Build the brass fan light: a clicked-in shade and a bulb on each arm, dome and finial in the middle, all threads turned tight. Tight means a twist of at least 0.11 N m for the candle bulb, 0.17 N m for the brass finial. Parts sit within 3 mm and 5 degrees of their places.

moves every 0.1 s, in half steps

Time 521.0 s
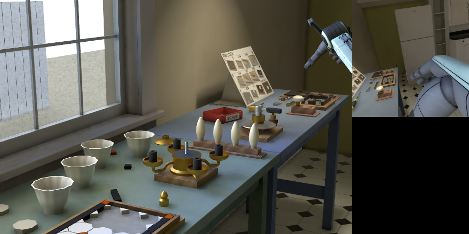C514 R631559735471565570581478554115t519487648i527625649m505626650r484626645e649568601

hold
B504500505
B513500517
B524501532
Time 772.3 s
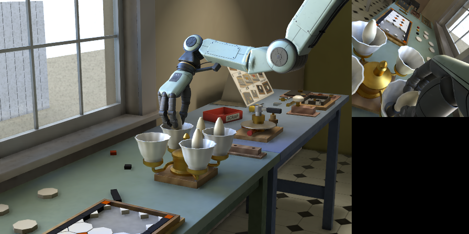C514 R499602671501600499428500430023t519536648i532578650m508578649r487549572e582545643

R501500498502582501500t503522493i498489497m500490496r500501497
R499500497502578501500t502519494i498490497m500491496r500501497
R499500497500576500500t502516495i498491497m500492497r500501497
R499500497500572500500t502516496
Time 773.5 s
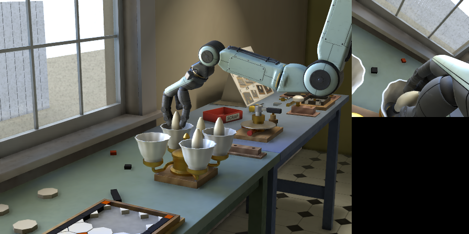C514 R499602670499600499427500568024t519535648i531578650m508578649r487552568e603558619

R498500499501560498500
R498500499501562498500
R498500499501566498500t503521494
R498500499500570500500t503522493i498489496m500490496
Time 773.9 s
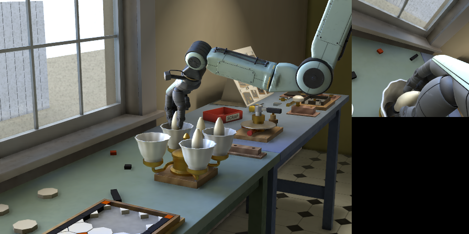C514 R499602670499600500468500595024t519535648i531578650m508578649r487552568e597556618

R498500499500572500500
R497500501499576497500
R497500501499580497500t503524492i498487496m499488495
R499500502498582499500t503526491
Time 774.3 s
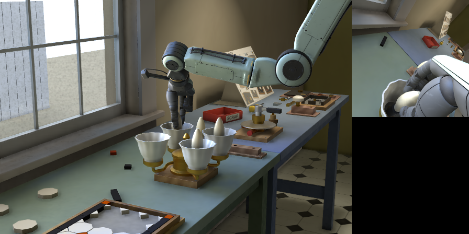C514 R499602670499600500525500597024t519535648i530578649m508578649r487552568e582551619

R499500502498582499500i498486496
R499500502498582499500m500488495
R499500502499558497500t504526491
R502500501499524497500
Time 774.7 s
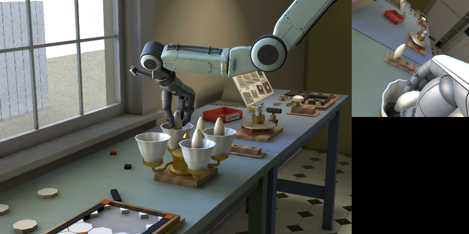C514 R499602670500600501568499573023t518536648i530578650m507578649r487552568e565541624

hold
R502500501
Rt503522493i498488497m500489496
Rt501510498i499495499m500495499
R502500501498498499500t499500500i500500499m500501500
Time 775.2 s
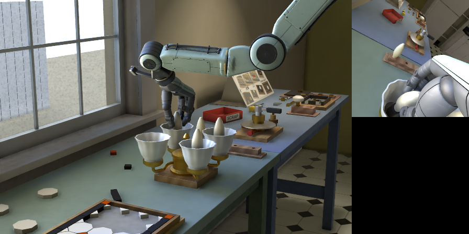C514 R499602670500600501568500573024t519535648i531578650m508578649r487552568e564540624

Rt500499500i500501500
R500502500500498500500
R500502500500494500500t500500499i500501500m500501500
R501500498500488500500t500499500i500502500m500503500
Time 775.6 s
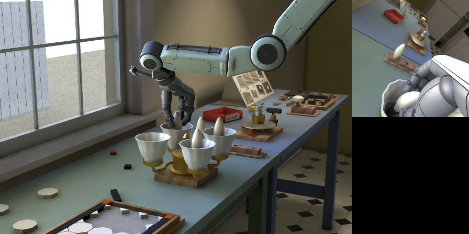C514 R499602670500600500566500575028t519532648i531580650m508580649r487552568e565540624

R501500498500466500500t500497500i500504500m500505500
R500500500500436500500i500503500m500503500
R503500499499420502500t501497500i500501500m500501500r500498504
R503498499499416502500r500497507
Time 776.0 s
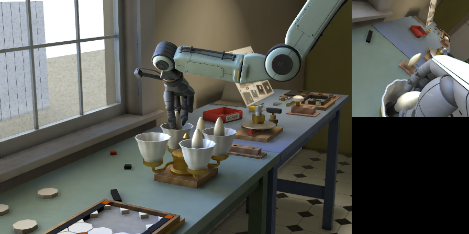C514 R499602670500600499531501595035t519530648i531583650m508584649r487551569e577548620

R502500501502418501500r500497508
R502500501502422501500i500501500r500499506
R500500500501424503500r500500504
R500500500501428503500r500500503
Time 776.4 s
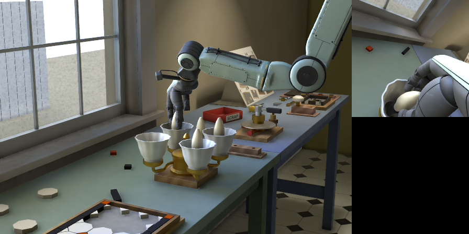C514 R499602670501600500471500596036t519529648i531584650m508583649r487549578e594555618

R500500500499432502500
R500500500499436502500
R499500502501440503500
R502500501499440502500
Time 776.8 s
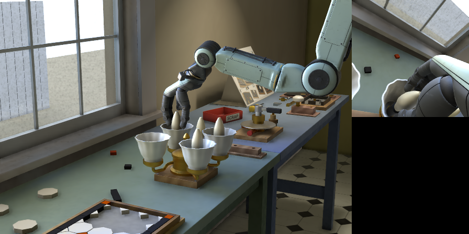C514 R499602670500600500429500571036t519529648i531584650m508583649r487548580e602557619

R502500501499440502500
R499500502499442502500
R499500502499442502500
R499498502500440500500
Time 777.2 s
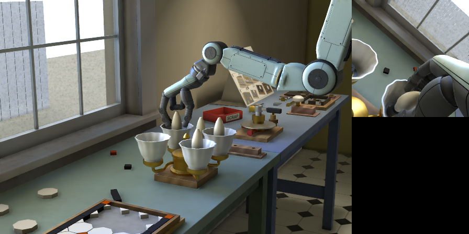C514 R499602670500600500406500533036t519529648i531584650m508583649r487548580e603557622

R499500502500438500500
R500500500498436499500
R502500501498434499500
R501500503500432500500
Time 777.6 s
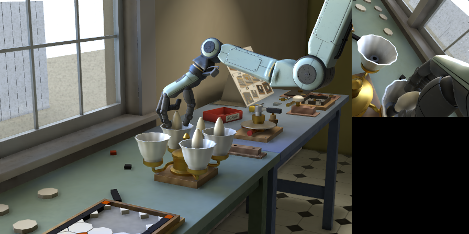C514 R499602670500600501401500485036t519529648i531584650m508583649r487548580e597555629

R499500502499428502500
R499500502498422499500
R499500502499418497500
R499498502498416499500
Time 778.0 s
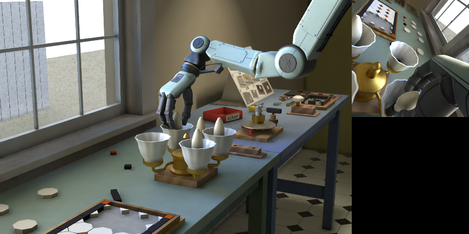C514 R499603671499600501426500433036t519529648i531584650m508583649r487548580e585548641

R500498500498418499500
R500498500499422497500
R500498500499426497500
R500498500501430498500
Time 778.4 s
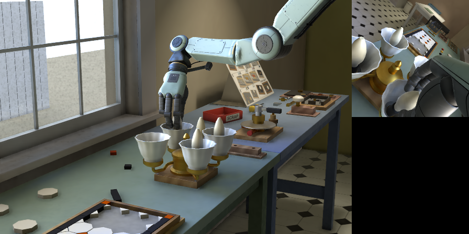C514 R499602671499600500477500403036t519529648i531584650m508583649r487548580e569534651

R498498499501438498500
R498498499501464498500
hold
R503500499
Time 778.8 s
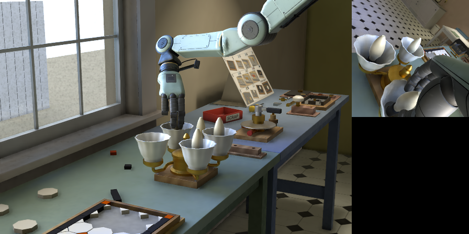C514 R499602671500600500506500400036t519529648i531584650m508583649r487548580e561526653

R503500499500500500500
hold
hold
R499500502500502500500t500501500i500499500m501499500
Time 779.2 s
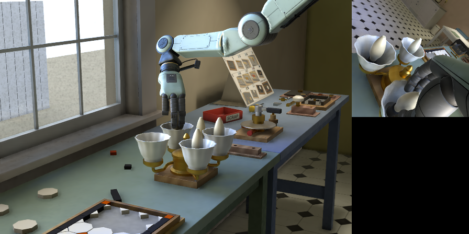C514 R499602671500600500506500400036t519529648i531584650m508583649r487548580e561526653

R499500502500504500500t500504500i500496500m501496500
Ri500496500
R500500500500504500500t500504500i500496500m500496500
R500500500500510500500t500503500i500496500m500501500
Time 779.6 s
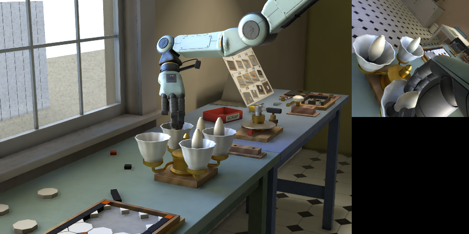C514 R499602671500600500504500400029t520532648i531580650m509580650r487548580e561526653

R500500500500518500500t500501500i499500500m499500500
R500500500500538500500t502516496i499492498m499492498r500500498
R501502498500560500500t504532489i498484495m499484494r500500496
R501500498500572500500t504532488i498483494m500485494
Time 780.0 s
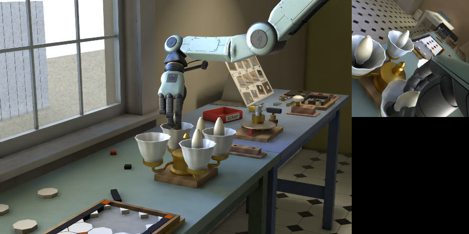C514 R499602671500600500475500403024t519535648i531579650m508578649r487548577e569534650

R503500499500578500500t504533487i497482494m500485494r500500496
R501502498500582500500t505536485i497480493m499482492r500500497
R502502497500584500500t505533487i497482494m499483493r500500497
R502502497502582501500t504530489i498484495m499485494r500501497
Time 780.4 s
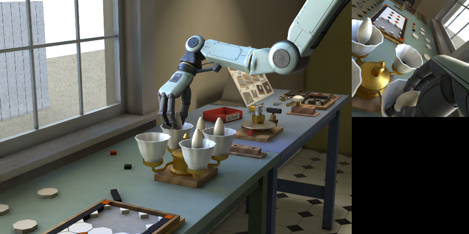C514 R499602671501600500424500435023t519536648i531578650m507578649r487549573e585547641

R499502497502580501500t504527491i498485496m500486495r500501497
R499502497500576500500t504523492i498487496m500488495r500501497
R499500497500572500500t504521493m500490496r500501497
R499502497502568501500t504517495i498490497m500491497
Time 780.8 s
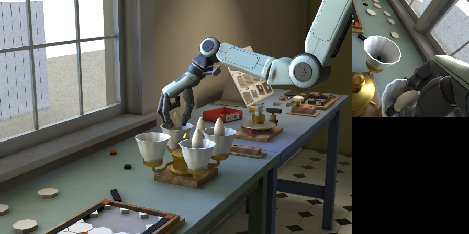C514 R499602671500600499401500487023t519535648i531578650m507578649r487550569e597555629

R499502497502564501500m500492497r500502498
R499500497500562500500t503519494m500491497
R499500497500560500500t503521494i498489497
R499502497501560498500
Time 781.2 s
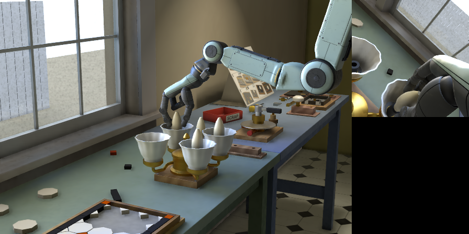C514 R499602671500600499406500534024t519535648i531578650m507577649r487552567e603557622

R498502499501560498500t504522494i498488497m500490496
R498502499501558498500t504521494
R497502498503558499500
R497502498500560500500
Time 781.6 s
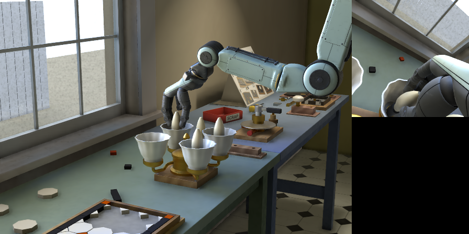C514 R499602670500600500430500571024t519535648i530578650m507577649r487552567e602557619

R498502499500564500500t503519495i499489497m500491497
R497502498501566498500
R497502498501568498500t503518495i499490497m500492497
R496502499501572498500
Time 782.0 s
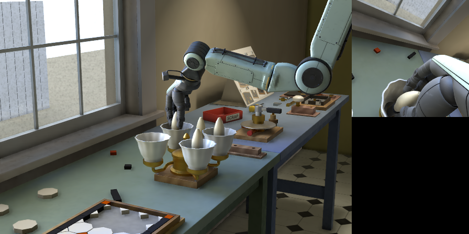C514 R499602670499600500472500596024t519535648i531578650m507577650r487552567e594555618

R496502499499576497500t504516495i498491497m500493497
R497502501499580497500
R496502499501582498500t504517495
R496502499501584498500t504521494i498490497m500492497
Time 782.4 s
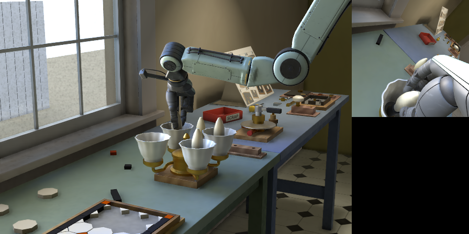C514 R499603670499600500531500595024t519535648i531578650m507577649r487552567e578549620

R497500501498582499500t505525492i498487496m500489496
R497500501498560499500t505526492i498486496
R497500501499528497500
Rt505525492
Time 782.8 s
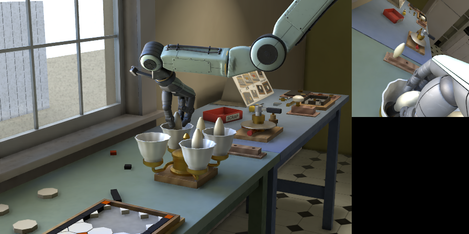C514 R499603670500600500568500573023t519535648i531578650m507578650r487552567e564540624

R499500502
Rt504521494i498488497m500490496
Rt502510497i499494498m500495498
R499500502500498500500t499500500i500500499m500501500
R499500502500496500500t500499500i500501500
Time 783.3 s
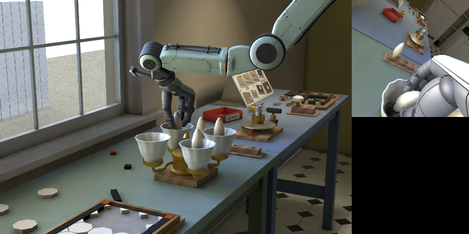C514 R499603670500600500568500573025t519534648i531579650m507578649r487552567e564540624

Rm500501500
R500502500500494500500t501500500i500501500m500501500
R500502500500490500500t501499500i500502500m500502500
R500502500500470500500t501496500i500504500m500505500
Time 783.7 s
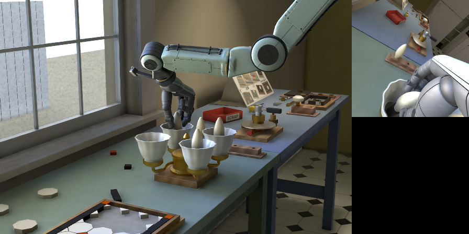C514 R499603670500600500565500576029t519532648i531581650m507580650r487552567e565541624

R500500500500440500500i500503500
R503500499500422500500m500502500r500499502
R504500498501416503500r500498506
R503500499501416503500m501500500r500499506
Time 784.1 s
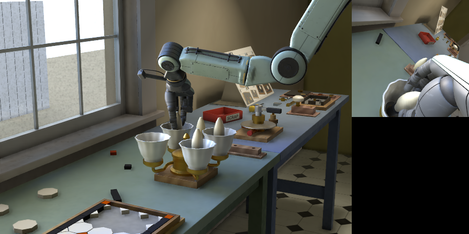C514 R499603670500600499517500599035t519529648i531583650m507584650r487551570e581550620

R502500501502420501500r500499507
R500500500500426500500r500499506
R500500500499430502500r500498505
R500500500501432503500r500499503
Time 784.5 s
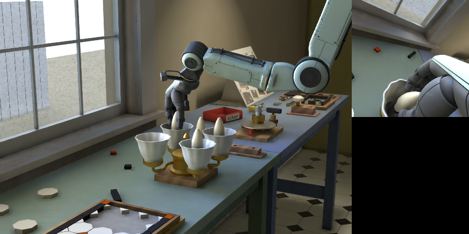C514 R499603670501600500466501594035t519529648i531583650m508584650r487549577e596556618

R502500501501434503500
R502500501499438502500
R502500501499440502500
R499500502499442502500
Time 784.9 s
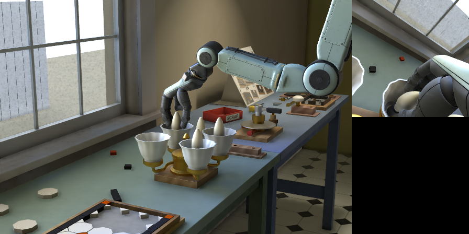C514 R499603670500600500422500563035t519529648i531583650m508584650r487548579e603558619

R499500502499442502500
R502500501500442500500
R502500501500442500500
R500500500499442502500
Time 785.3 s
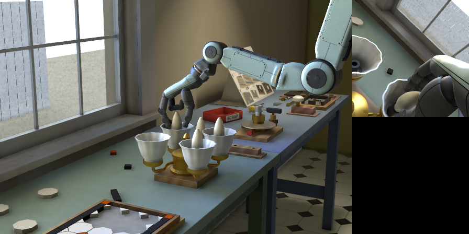C514 R499603670500600501403500523035t519529648i531583650m508584650r487548579e602557623

R499500502497438501500
R501500503498434499500
R501500503500432500500
R499500502500428500500
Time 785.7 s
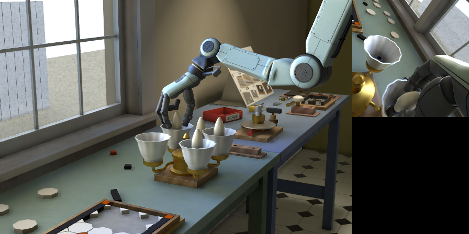C514 R499603671499600500403500474035t519529648i531583650m508584650r487548579e595554631

R499500502498424499500
R499500502499420497500
R499500502501416498500
R500498500498416499500
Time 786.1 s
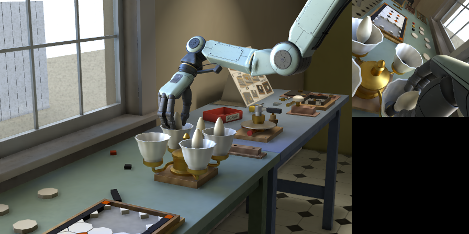C514 R499603671499600501435500424035t519529648i531583650m508584650r487548579e582545643

R500498500498420499500
R500498500501424498500
R500498500501428498500
R498498499499436497500
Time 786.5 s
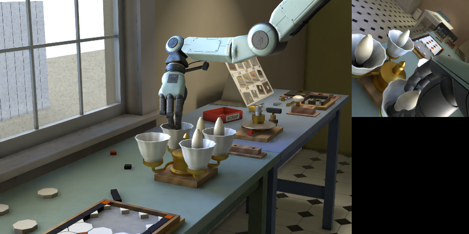C514 R499603671499600500488500401035t519529648i531583650m508584650r487548579e566531652

R498498499499460497500
hold
R503500499500498500500
hold
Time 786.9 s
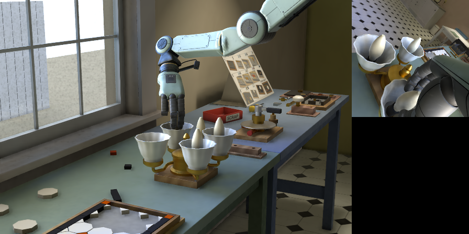C514 R499603671500600499506499400035t519529648i531583650m508584650r487548579e560525654

hold
Rt500501500i500499500m500499500
R500502500501502498500t500504500i500496500m500495500
R500500500501504498500i500496500
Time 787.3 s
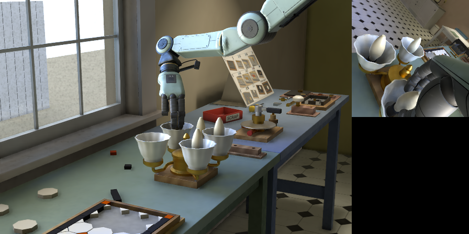C514 R499603671500600500505500400033t519530648i531582650m508582650r487548579e560525654

R501500498500504500500t500504500i500496500m500495500
R501500498500510500500t500504500i500496500m500499500
R500500500500518500500t501508498i499497499m500496498
R500500500500538500500t503526492i498489497m499488495r500500497
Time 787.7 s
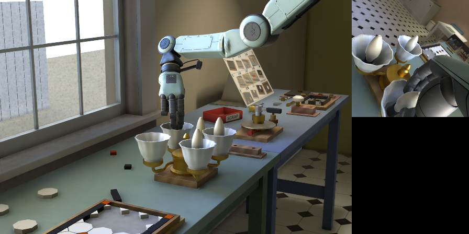C514 R499603671500600500497500400027t519533649i531579650m508579650r487548579e563528653

R500500500502560501500t505540483i497481493m499481491r500500496
R501500498501572503500t505538484
R501500498499578502500t504537485i498481493m499481492r500500497
R501500498500582500500t504534487i498482494m499482493r500500497
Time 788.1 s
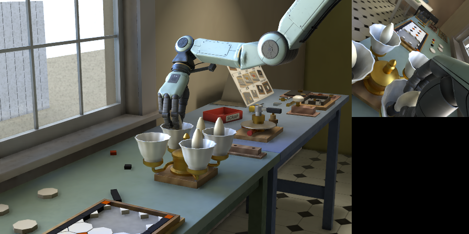C514 R499603671500600500448500414023t519536648i531578649m508578649r487549575e577541646

R501500498500582500500t504531488i498484495m499483493r500500497
R501500498502582501500t504526491i497487496m500486495r500501497
R499500497502580501500t504523493i498489497m500488496r500501497
R499500497502576501500t503520494i498490497m500489496r500501497
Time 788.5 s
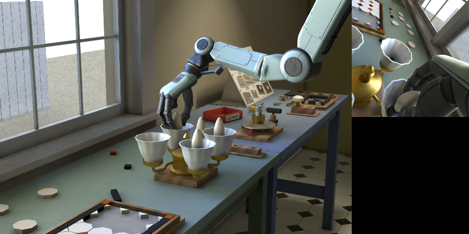C514 R499603671500600500408500461024t519535648i531578649m508578650r487549571e592552634

R499500497500572500500t503519495i498491498m500490497r500501497
R499502497500568500500t503516496i498492498m500491497
R499502497502564501500t503517495r499502498
R499502497503560499500t503517495m500492497
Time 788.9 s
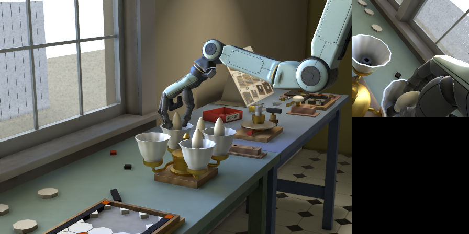C514 R499603671499600499401500512024t519534648i531578650m508577650r486551568e601556625

R499502497501560498500
R498502499501560498500
R498502499501558498500
R499502497501558498500
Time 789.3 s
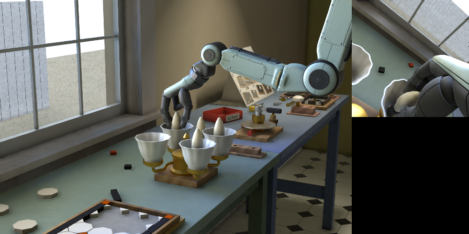C514 R499603670500600499416500554024t519534648i531578650m508577650r486552567e603558620

R499502497500560500500t502519495m500491497
R498502499501560498500
R498502499501562498500i499491497
R498502499501566498500
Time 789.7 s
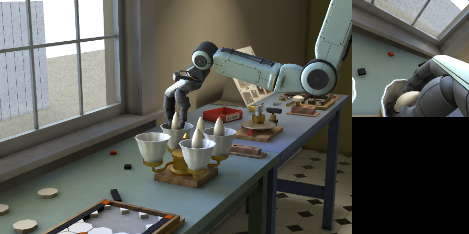C514 R499603670499600499449500586024t519534648i531578650m508578650r486552567e599557618

R498502499501568498500t503518495i499492498
R498502499499572497500
R498502499499576497500
R496502499499578497500
